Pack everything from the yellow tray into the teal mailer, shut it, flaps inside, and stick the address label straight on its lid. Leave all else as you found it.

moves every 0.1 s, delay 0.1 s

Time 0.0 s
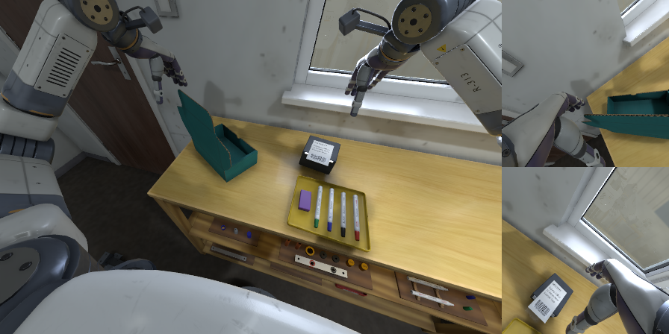C549 R565557353500600500529500596096t515488623i521606624m504606625r487607622l472604602e609548278 L439556368500600500472500404096t515512623i521394624m504394625r487393622l472396602e381558304

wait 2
Li501500500r500511501l500502501
Li502500500m501500500r500542494l502524507
Lm502500500r502564467l506554496
Li502500500r503553448l507562468
Lr502525453l504540454
Lr501504475l502513464
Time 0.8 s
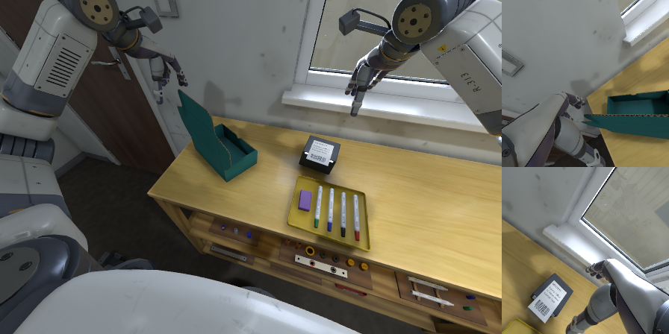C549 R565557353500600500529500596096t515488623i521606624m504606625r487607622l472604602e609548278 L439556368500600500472500404096t515512623i523394624m506394625r489456593l477448599e381558304

hold
Lr500500498
Lr500500498l501500498
Ri501500500r500489501l500498501
Ri502500500m501500500r500458494l502476507 Ll500500498
Rm502500500r502436467l506446496 Ll500500498
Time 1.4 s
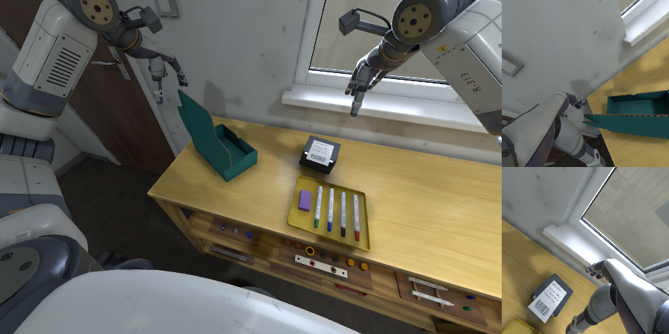C549 R565557353500600500529500596096t515488623i521606624m504606625r487605622l472604602e609548278 L439556368500600500472500404096t515512623i524395624m506394625r490460567l479461562e381558304

Rm502500500r503447447l507438468
Ri501500500r502475452l504460454
Ll500500499
Rl501500485
Rr500500498l501500497
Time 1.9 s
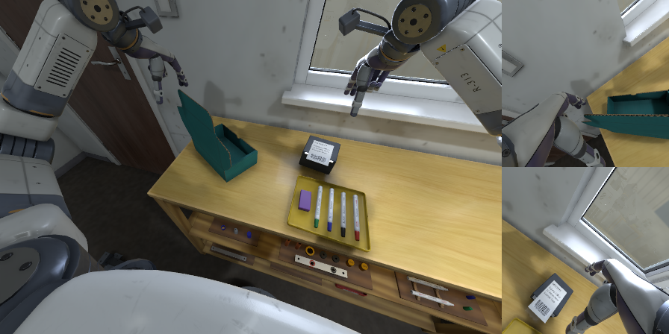C549 R565557353500600500529500596096t515488623i524605624m506606625r490540568l478539566e609548278 L439556368500600500472500404096t515512623i524395624m506394625r490460566l479461560e381558304

R500498500l501500498 L500498500
R500493500e500493500 L500493500e500493500
R500485500l500500498e500485500 L500485500e500485500
R500477500l500500498e500478500 L500477500e500478501
R500475499e499477501 L500475499e502479502
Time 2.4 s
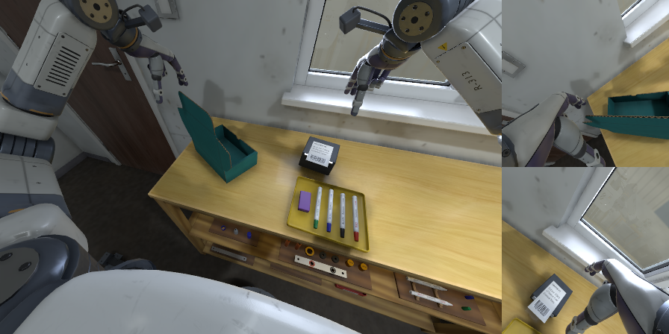C549 R565556353500600500529500596096t515488623i524605624m506606625r490540567l479539562e609548278 L439556368500600500472500404096t515512623i524395624m506394625r490460566l478461560e381558304

R500475500e499477501 L500475499e502479502
R500475501e500476500 L500476500e501477501
R500477500e500476500 L500477501e500476500
R500478499e500478500 L500478500e499477499
R500479500e500479500 L500479500e499478499
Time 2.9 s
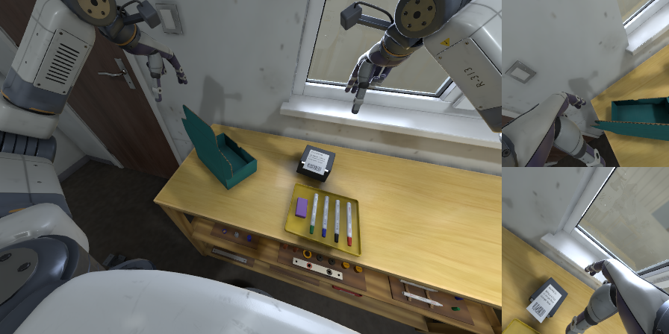C549 R564555353500600500529500596096t515488623i524605624m506606625r490540567l478539560e609547278 L439554368500600500472500404096t515512623i524395624m506394625r490460566l478461560e381558304

R500479500e500479500 L500479500e499479499
R500479500e500479500 L500479500e500479500
R500480500e500479500 L500480500e500480500
R500480500e500479500 L500480500e500480500
R500481500e501480500 L500482500e499480499
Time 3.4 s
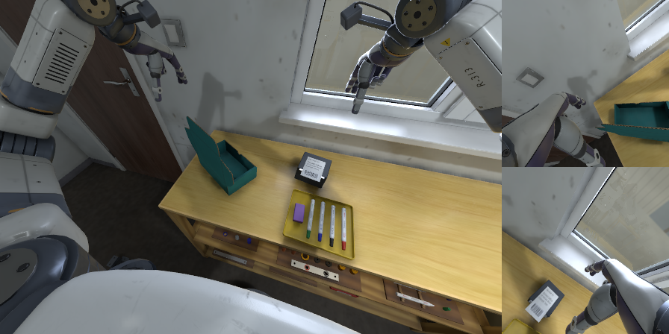C549 R564555353500600500529500596096t515488623i524605624m506606625r490540567l478539560e609547278 L439554368500600500472500404096t515512623i524395624m506394625r490460566l478461560e381558304

R500486500e501483499 L500486500e498482497
R500494500 L500493500e497489497
Re501498500 Le498496499
hold
R500499501
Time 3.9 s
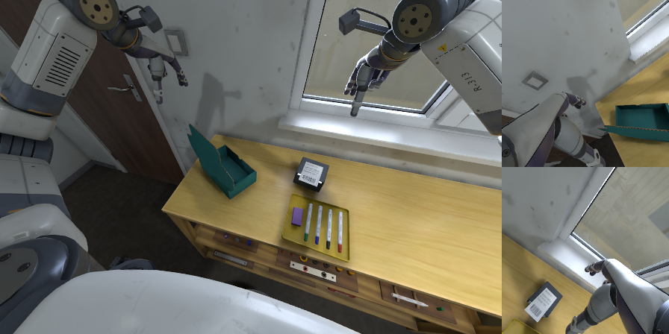C549 R565557353500600500529500596096t515488623i524605624m506606625r490540567l478539560e609548278 L439556368500600500472500404096t515512623i524395624m506394625r490460566l478461560e381558304

hold
hold
B500504500
B500515500
B500530500
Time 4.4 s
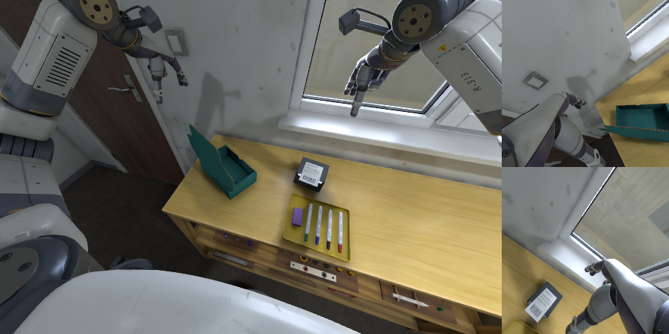C549 R564557353500600500529500596096t515488623i524605624m506606625r490540567l478539560e609548278 L439556368500600500472500404096t515512623i524395624m506394625r490460566l478461560e380558304

B500544500
B500555500
B500559500
B500559500
B500552500
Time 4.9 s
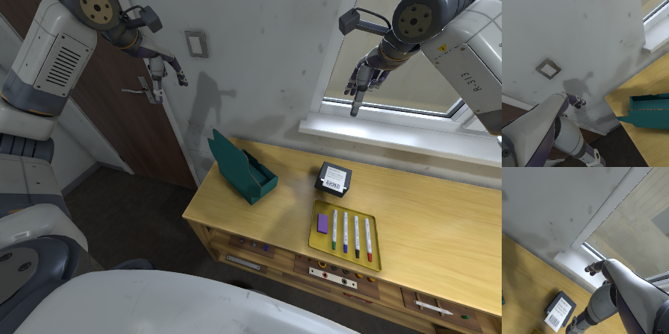C549 R565557353500600500528500596096t515488623i524605624m506606625r490540567l478539560e613548277 L439556368500600500472500404096t515512623i524395624m506394625r490460566l478461560e384558302

B500542500
B500528500
B500513500
hold
hold
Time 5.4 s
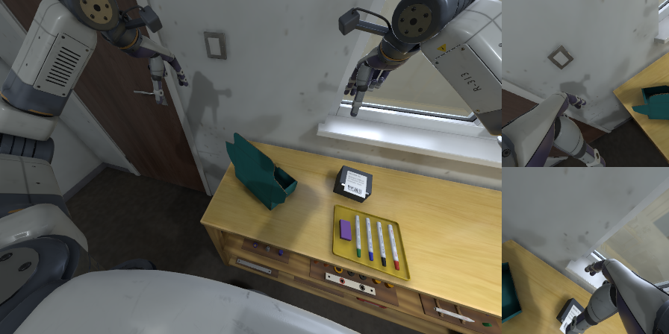C549 R565556353501600500529500596096t515488623i524605624m506606625r490540567l478539560e611548277 L439556368500600500472500404096t515512623i524395624m506394625r490460566l478461560e382558303

hold
hold
hold
hold
hold
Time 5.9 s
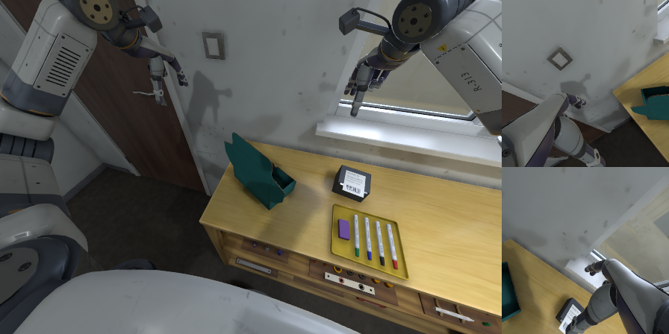C549 R565557353500600500529500596096t515488623i524605624m506606625r490540567l478539560e610548278 L439556368500600500472500404096t515512623i524395624m506394625r490460566l478461560e381558303

hold
hold
hold
hold
R499500500
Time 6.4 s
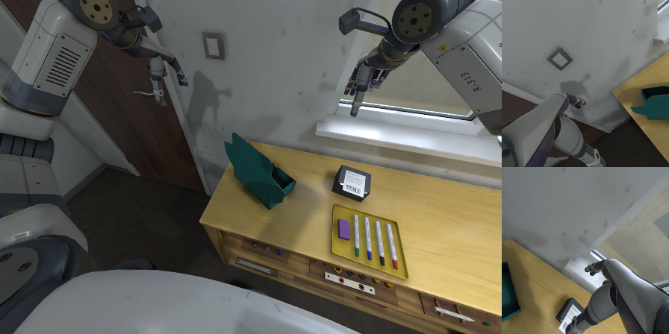C549 R565557353500600500529500596096t515488623i524605624m506606625r490540567l478539560e609548278 L439556368500600500472500404096t515512623i524395624m506394625r490460566l478461560e381558304

R497501500500499501500
R493503499500498503500
R489505499500496505500e501500499
R484506498500495506500e502499498
R480506497499494508500e502500498
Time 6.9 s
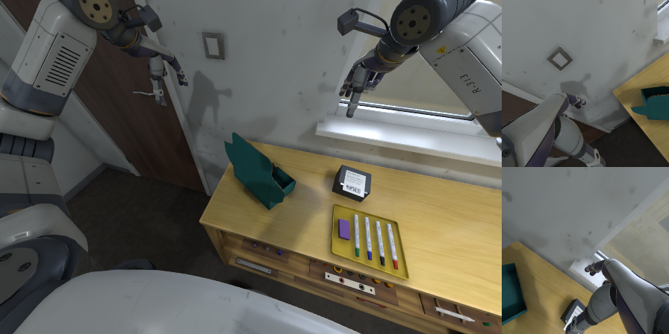C549 R561557353496600500525501597096t515488623i524605624m506606625r490540567l478539560e609548278 L439556368500600500472500404096t515512623i524395624m506394625r490460566l478461560e381558304

R475508496499493510500e502504499
R472509494499492512500e503505498 Le499499499
R468509491498491514500e503504497
R464510488497490516500e503506497 Le502503502
R460507486496490519500e503504497
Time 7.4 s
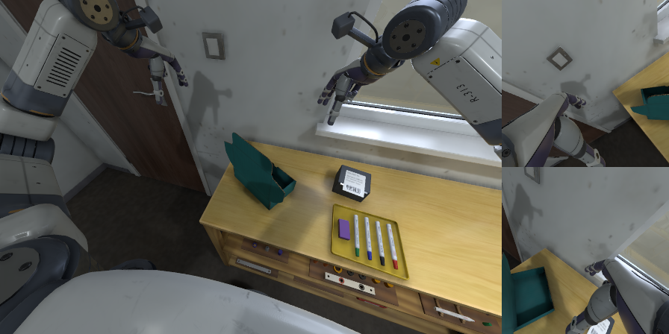C549 R547561350477597496511507599096t515488623i524605624m506606625r490540567l478539560e610549277 L439555368500600500472500404096t515512623i524395624m506394625r490460566l478461560e381558304

R457506482495490521500e505506496 Le498497498
R455504477494491523500e505507495
R454500474492491525500e505508497
R454498471490492528500e505508496
R455492469487493530500e504508496
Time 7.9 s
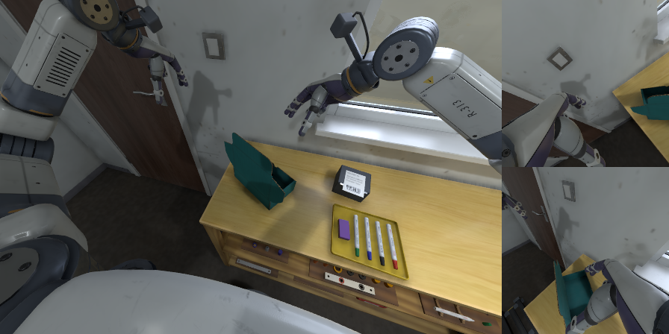C549 R523564339444581480490518598096t515488623i524605624m506606625r490540567l478539560e612553276 L439556368500600500472500404096t515512623i524395624m506394625r490460566l478461560e381558304

R458487467485495531500e507508493
R460482466482496533500e507508493
R465477468480498534500e505509494
R470473472477500535500e505510494
R475469478474502536500e505509494
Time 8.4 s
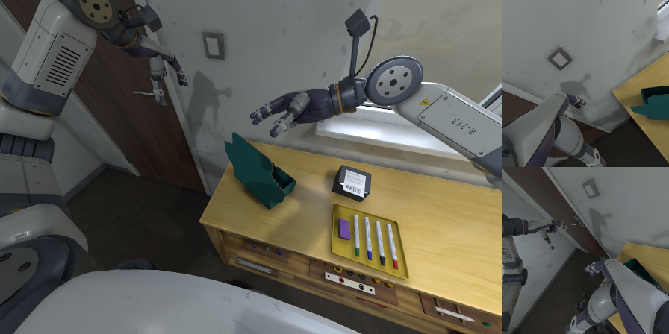C549 R502553322415532459469533589096t515488623i524605624m506606625r490540567l478539560e615557273 L439556368500600500472500404096t515512623i524395624m506394625r490460566l478461560e381559304

R482469486472505536500e505510494
R488469497471508535500e504510495
R494473508471511532500e502510497
R498479517473513529500e498508501
R500486525476516526500e497509503
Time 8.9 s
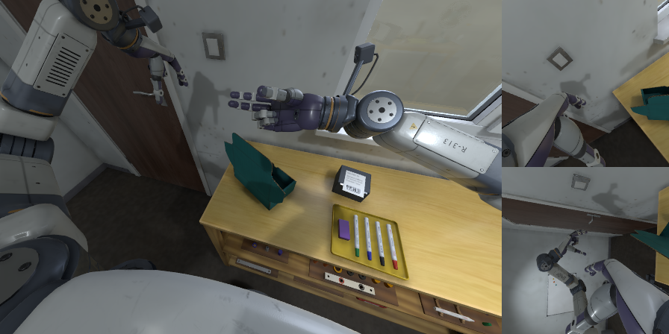C549 R495536320412461472455550574096t515488623i524605624m506606625r490540567l478539560e616560271 L439556368500600500472500404096t515512623i524395624m506394625r490460566l478461560e381558304

R502494532480518522500e493507507
R504499535483521519500e491506509
R505505536486523516500e488504512
R506509536488525512500e485505514
R508512535490525509500
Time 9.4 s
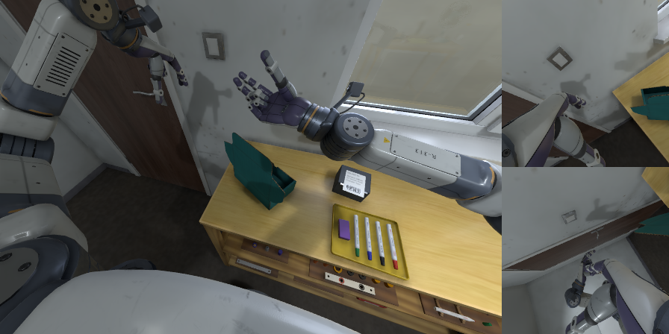C549 R497533337430431517461557572096t515488623i524605624m506606625r490540567l478539560e613563274 L439556368500600500472500404096t515512623i524395624m506394625r490460566l478461560e381558304

R510515534490526507500
R513519531490527505500
R517523529488528504500
R522527528484529504500
R528533530479530506500e478497516
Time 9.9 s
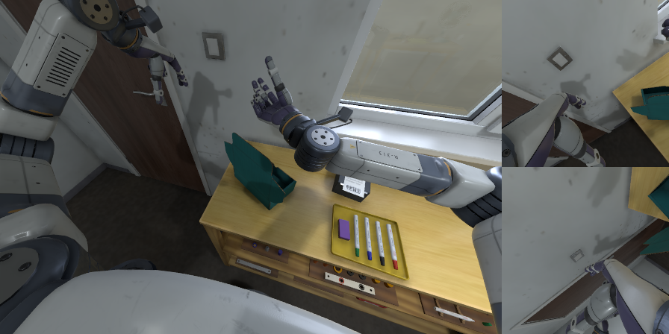C549 R505542355454432557488568572096t515488623i524605624m506606625r490540567l478539560e604565281 L439556368500600500472500404096t515512623i524395624m506394625r490460566l478461560e381558304

R534540530472530508500e479493515
R536542526468528511500e485488512
R535539520468525514500e487486510
R530534512469521515500e491487507
R524530506471518516500e491488506
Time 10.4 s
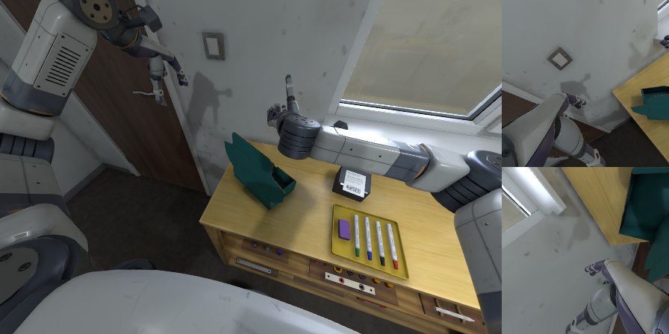C549 R523563368499466594500594534096t515488623i524605624m506606625r490540567l478539560e596562287 L439556368500600500472500404096t515512623i524395624m506394625r490460566l478461560e381558304

R520527500472517516500e495488504
R516523494473516516500e494488504
R512520489473515516500e496487503
R507516485475515515500e494487504
R504514482475514514500e495489504
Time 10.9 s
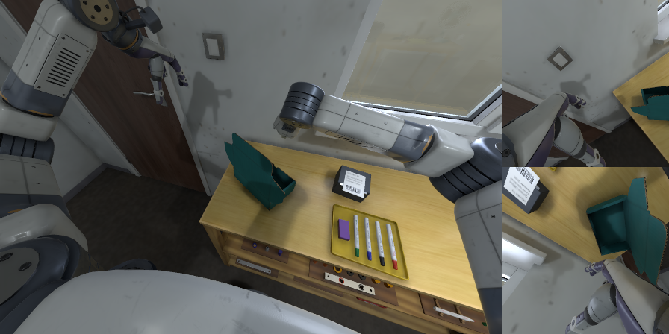C549 R533577366528516595477597491096t515488623i524605624m506606625r490540567l478539560e593556289 L439556368500600500472500404096t515512623i524395624m506394625r490460566l478461560e381558303

R501509480476513514500e495489503 Le499497499
R499505478477512513500e497489501
R497502477478510512500e497490501
R494499476479509511500e497491501
R493495477480508510500e495490502
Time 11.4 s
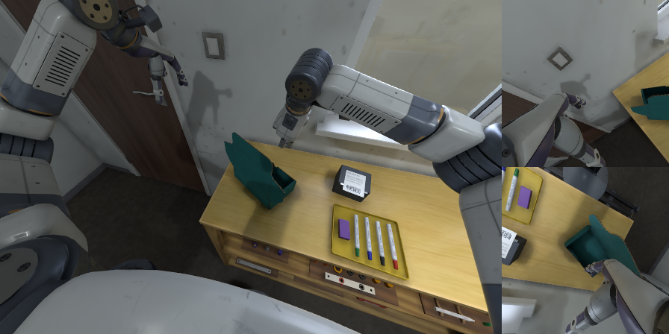C549 R533581355538557573452579462096t515488623i524605624m506606625r490540567l478539560e591550291 L439555368500600500472500404096t515512623i524395624m506394625r490460566l478461560e381557304

R492493477481507509500e495490502
R493492477482507509500e497494501
R492490479483506508500e498493500
R493490480484504507500e497495501
R493488482486503506500e498494500
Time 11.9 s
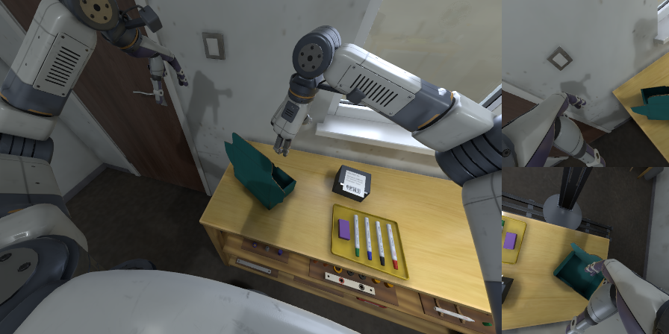C549 R529579342534582547436557448096t515488623i524605624m506606625r490540567l478539560e590547291 L439556368500600500472500404096t515512623i524395624m506394625r490460566l478461560e381558304

R493488484487503506500e498494500
R494488486489503505500e498494500
R495489487490502504500e497496501
R496491489492501504500e499497500
R497492491493501503500
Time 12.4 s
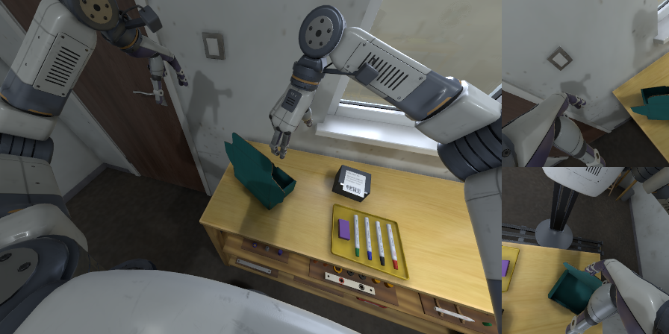C549 R526574334528592528430539441096t515488623i524605624m506606625r490540567l478539560e588544291 L439556368500600500472500404096t515512623i524395624m506394625r490460566l478461560e381558303

R498493494495501502500
R498495495496501502500
R499497497
hold
hold
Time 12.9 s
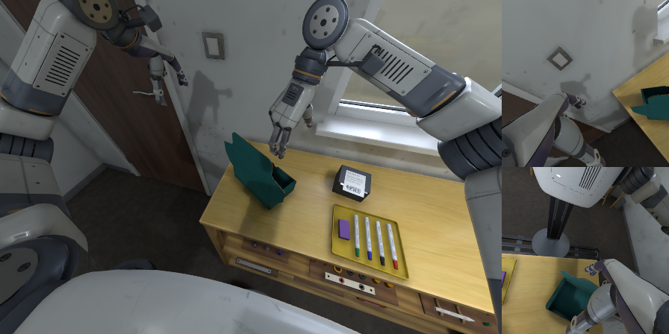C549 R525571331525595521428532439096t515488623i524605624m506606625r490540567l478539560e588543292 L439556368500600500472500404096t515512623i524395624m506394625r490460566l478461560e381558304

hold
R503519512t500509501i500487501m500491500e500497500 L499515497500502500500t500491501i500512501m500509500
R507537524t500512501i500485501m500488500e498505502 L498531495500503500500t500488501i500515501m500512500
R510548532t500512501i500487500m500488500e496516504 L497541494500504500500t500488501i500513500m500512500
R509549533t500512500i500489500m500488500e492522506 L497541494500504500500t500488500i500511500m500512500
R509549533t500513500i500488500m500488500 L498540494500504500500t500487500i500512500m500512500e484502476
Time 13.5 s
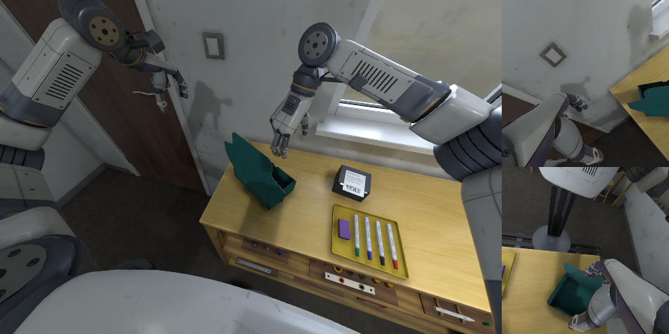C549 R527582339525595521428532439079t515499624i524591625m506595625r490540567l478539560e587546292 L439566366500600500468500405079t515501624i524409625m506405625r490460566l478461560e376560298

R509549531t500513500i500488500m500488500 L498540493500504499500t500487500i500513500m500512500
R510548531t500512500i500488500m500488500 L498540493500504499500t500488500i500512500m500512500
R509548531t500511500i500495500m500488500 L497539493500504500500t500489500i500512500m500512500
R507550526t500509500i500495500m500495500e479519507 L497540493500504500500t500490500i500511500m500512500
R505554519t500502500i500497500m500495500e481523505 L497540494500505500500t500491500i500505500m500511500
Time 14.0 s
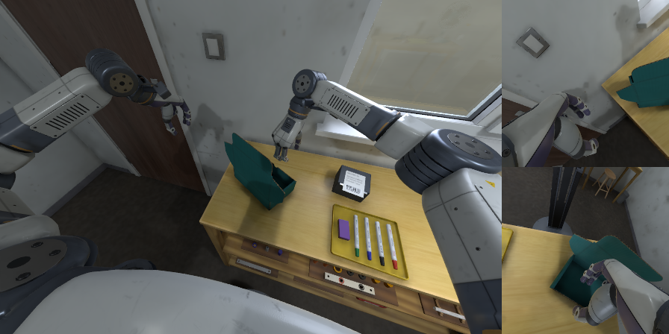C549 R532607354525595520428532439044t515517624i524574625m506577625r490540567l478539560e579558296 L438586363500600500462500408044t515483624i524427625m506423625r490460566l478461560e369560287

R503555511t500503500m500497500e485528502 L497540494500504500500t500492500i500503500m500505500
R501553504t500503499i500498499m500496499r500500499l501500499 L498536494500504500500t500497500m500504500
R501535501t501514497i499493499m500493498r500500497l501500498 L499524495t500501500m500501500
R500515500t500503500i500498500m500498500r500500499l500500499 Lt500495499i499504499m500504499r500500499l501500499
Rt501508498i500495499m500496499r500501498l500501498 Lt500499500i500501500m500501500r500499500l501500500
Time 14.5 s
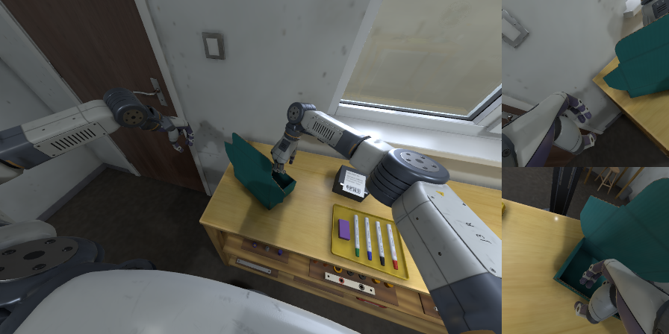C549 R533632359525595520428532439031t515525624i523570625m506570625r490540566l479539559e572569296 L436604360500600500455500411026t515475624i524433626m506433625r490460566l478461560e366558280

Rt499493501i501504500m500503501r500500501l500500501 Lt500494499i500503499m500503499r500500499l500500499
R500500500i500504501 Lt500501500i500498500m500499500r500500501l500500501
R501509498t499493502r500500502
R502524494t500497501
R502533492
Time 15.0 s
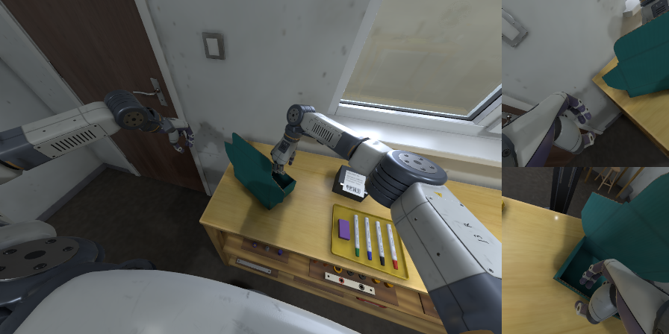C549 R533633360525595521428533439033t515523624i524572626m506571625r490540566l479539559e572570296 L436604360500600500455500410023t515472624i523434625m506435625r490460566l479461560e366558280

R501532495500499500500
R500523499 Ll500500499
hold
R500502500
hold
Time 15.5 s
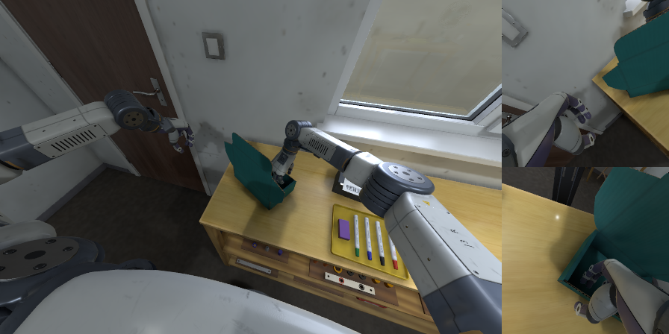C549 R534646358525595521428532438034t515522624i523572626m506571625r490540566l479539560e571577295 L436604360500600500456500410024t515473624i523434625m506434625r490460566l478461560e366558280

hold
Rt500506500i500493499m500495500
hold
Ri500494500
Rt500505500i500496500m500495500
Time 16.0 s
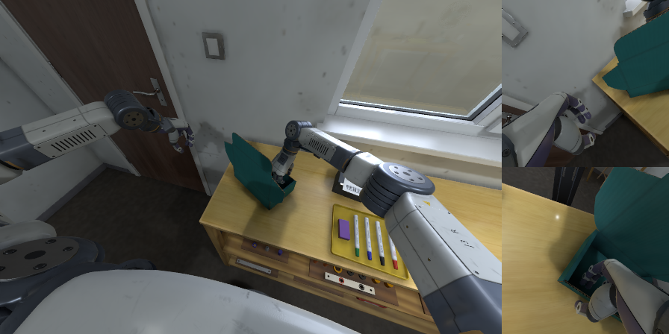C549 R534646357525595521428532438026t515526624i523567625m506568625r490540566l479539560e572577295 L436604360500600500455500410024t515473624i523434625m506434625r490460566l478461559e366558280

Rt500504500i500496500
Rt500504500i500495500m500495500
Rt500504500i500495500m500495500
Rt500504500i500495500m500495500
Rt500504500i500495500m500495500
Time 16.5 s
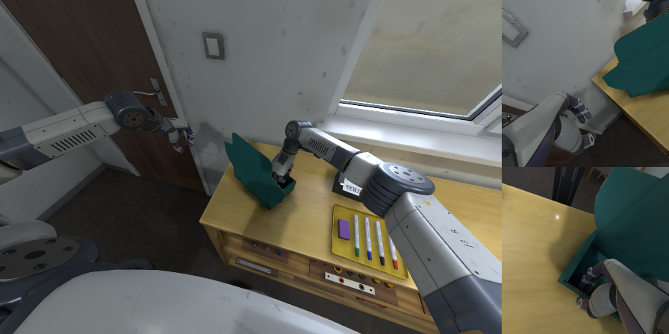C549 R534645357525595521428532438014t515532624i523560625m506561625r490540566l479539560e572577295 L436604360500600500455500410024t515473624i523434625m506434625r490460566l478461559e366558280

Rt500505500i500495500m500495500
Rt500505500i500495500m500495500
Rt500505500i500495500m500495500
Rt500501500i500498500m501500500
Rt501508497i499496498m500497498r500500499l500500499
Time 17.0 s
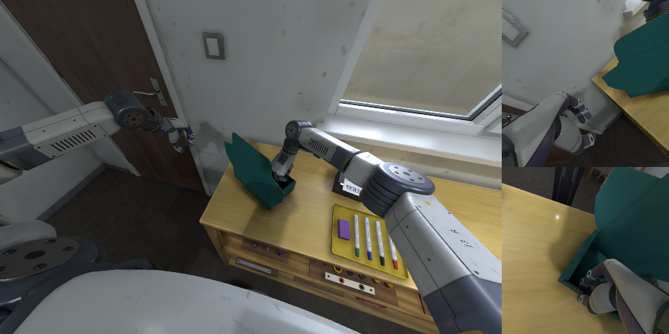C549 R534645357525595521428532438002t515537625i524554626m506554626r490540566l479539560e572577295 L436604360500600500455500410024t515473624i523434625m506434625r490460566l478461559e366558280

Rt501516493i498493496m500494496r500500497l501500497
Rt502521491i498491495m499492495
Rt502519492i498491496r500500497
Rr500500497l501501497
R500500497500504499500
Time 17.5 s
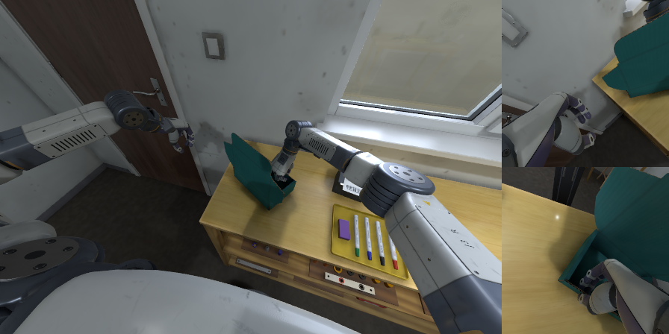C549 R534645357524595521428532438000t515539624i524553625m506553624r490540563l479539557e572577295 L436604360500600500455500410024t515473624i523434625m506434625r490460566l478461559e366558280

R499501492500511500500r500500497
R499501487500518500500r500500497l500500498
R499500485500520500500e524501493
R498499485500521500500m499491497r500501497l500500498
R496500486500521500500
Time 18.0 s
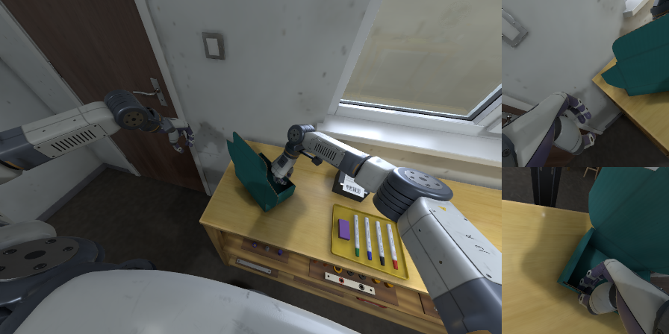C549 R534646352529595515416533457000t515539624i524552625m506554624r490540559l479540553e579578292 L436604360500600500455500410024t515473624i523434625m506434625r490460566l478461559e366558280

R495501486500521500500
R495500486500521500500m500491496r500501499l500501499
R495500486500521500500
R493500487499521500500
R492500488499521500500r499501499l500501499
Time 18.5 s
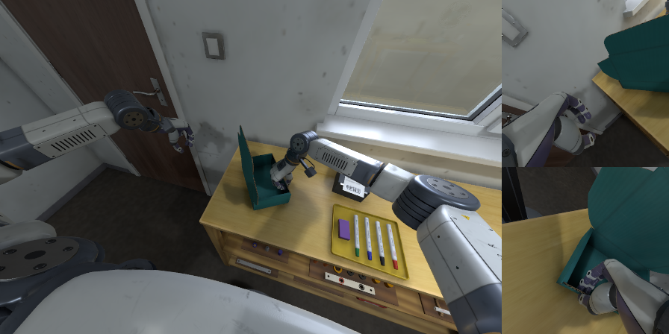C549 R531645345532595504406532489000t515539624i524552624m507553625r490541557l478541552e588579288 L436604360500600500455500410024t515473624i523434625m506434625r490460566l478461559e366558280

R492500488500522500500e510498496
R492501489500522500500
R492500490500521499500
R491500491500521500500
R490500491500521500500
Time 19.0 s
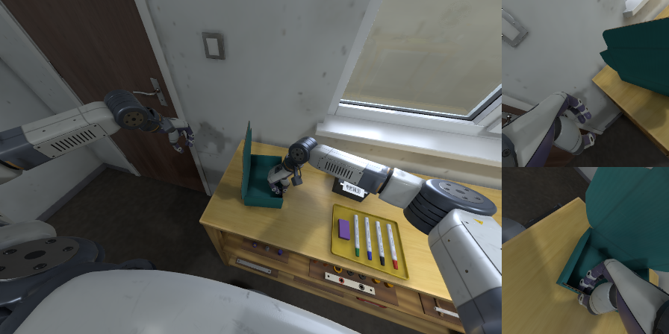C549 R527645339531595492408532524000t515539624i523551624m507553625r490542556l478542551e593579285 L436604360500600500455500410024t515473624i523434625m506434625r490460566l478461559e366558280

R490501492499521500500
R489501493499521499500
R489500495499521499500
R489500496500521500500
R490500497500521500500
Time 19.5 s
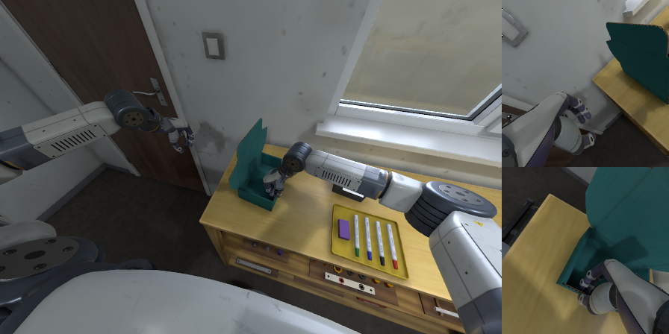C549 R522645335526595481423533554000t515539624i523551624m507553625r490542556l478542551e594580284 L436604360500600500455500410024t515473624i523434625m506434625r490460566l478461559e366558280

R490500497500521500500t504519493i498494498m499491495r500501500e495500503
R490500499499521500500e494499504
R490500500500521500500
R490500501500521500500
R491500502500521499500
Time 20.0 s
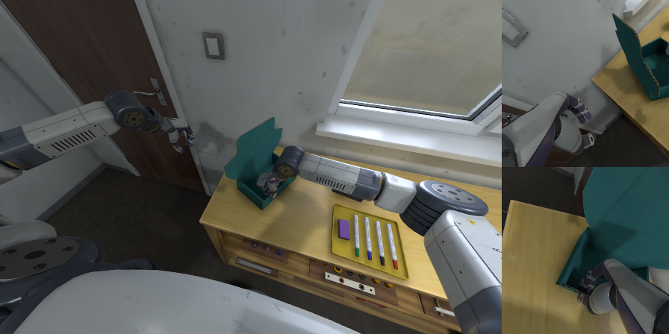C549 R516645334518595473447532578000t515539624i523552625m507554625r490543556l478542551e592581285 L436604360500600500455500410024t515473624i523434625m506434625r490460566l478461559e366558280

R492500504499521499500
R492501504499522500500
R493501505499521500500
R494501506500521500500
R494500507500521500500
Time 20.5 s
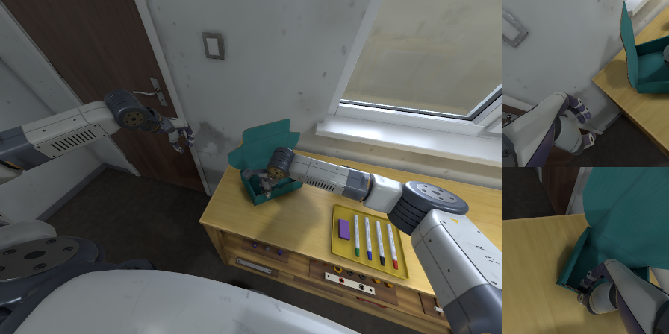C549 R512645336507595468478533592000t515539624i523552625m507554625r490543556l478542551e587583287 L436604360500600500455500410024t515473624i523434625m506434625r490460566l478461559e366558280

R495500508500521500500
R496500509499521499500e487500505
R498500510499521499500e487500505
R499500511500521500500e488500505
R500501511500521500500
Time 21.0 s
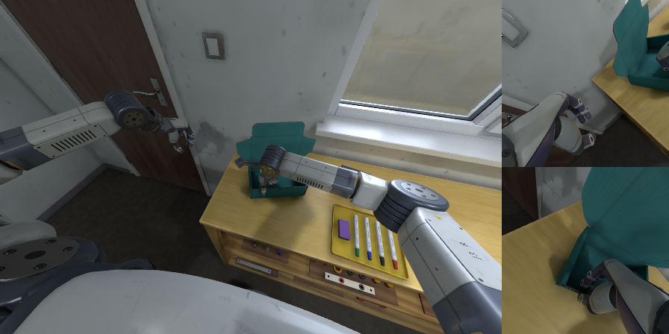C549 R510645340495595468512532594000t515539624i523551625m507554625r490543556l478542551e581584289 L436604360500600500455500410024t515473624i523434625m506434625r490460566l478461559e366558280

R500500509500521500500
R500500505499521500500
R501500501499516500500
R501500500500509500500
hold
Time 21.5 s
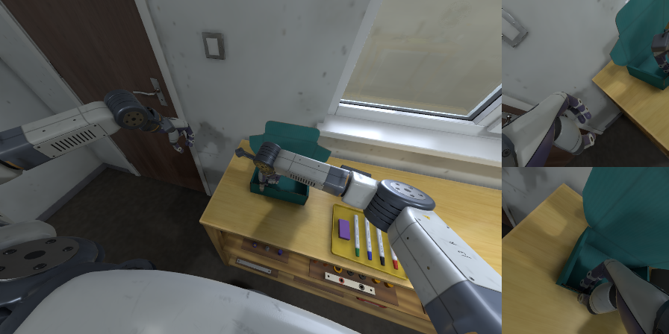C549 R509645343485595471541533585000t515539624i523551625m507554625r490543556l478542551e576586290 L436604360500600500455500410024t515473624i523434625m506434625r490460566l478461559e366558280

hold
R500501500
hold
Rt504520492i499495498m498490495
Rt502510497i500497499m499495498 Lt500501500i500499500m500498500
Rt500499500i500499500m500499500
Rt500498500i500502500m501502500
Rt500496500i500504500m501504500
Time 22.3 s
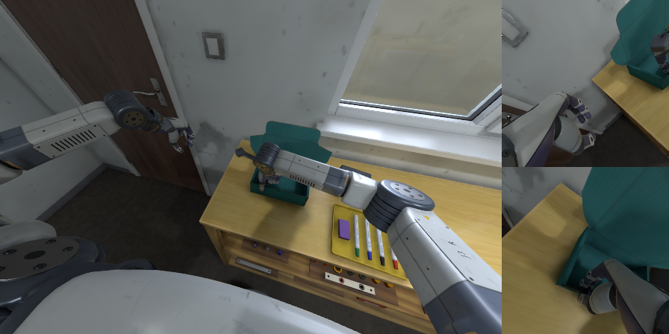C549 R509645343485595472542532585000t515538624i523552625m507554625r490543556l478542551e576586290 L436604360500600500455500410026t515474624i523433625m506433625r490460566l478461559e366558280

Rt500491500i500513500m500512500r500499502l500499501
Rt500490499i500513500r500497503l501497503
Rt500494500m499508501r500498506l501498505
hold
Rm499500500r500500503l500500502
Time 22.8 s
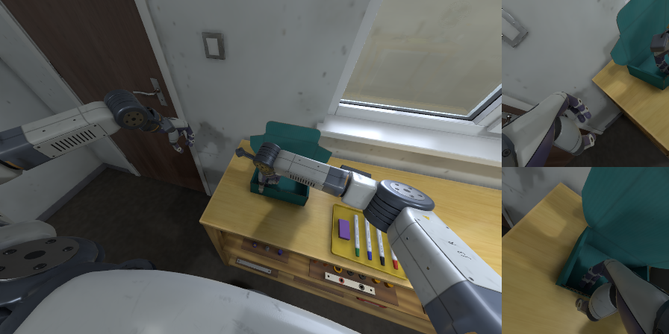C549 R509646343485595471542532585023t515527624i523565625m507566625r490540559l479539553e576586290 L436604360500600500455500410027t515474624i523433625m506432625r490460566l478461559e366558280

Ri501500501r500500502l500500503
R500488500r500500502 L509504500
R500467500r500500502l500500503 L526511500
R506455497500497500500r500500502e513477504 L541517499
R517459492501492500500r500500502 L547518500
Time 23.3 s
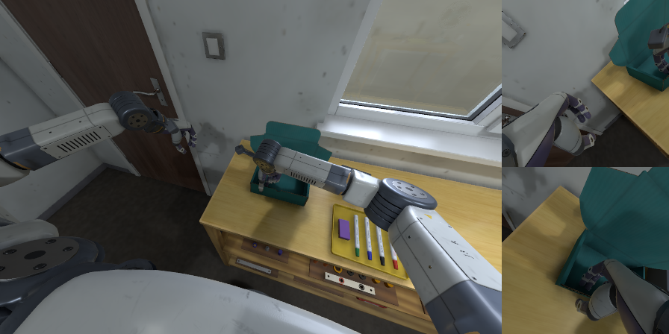C549 R509640343485595472542532585023t515527624i524566626m506566625r490540564l478539558e577584291 L441605360500600500456500410027t515474624i523433625m506432625r490460566l478461559e368561283

R529475487502487500500l501500501 L538514500
R538491482504484500500 L521508499
R541502479504482500500 L505502499500500500500
R542506478504481500500
R542506479504481500500e547496466
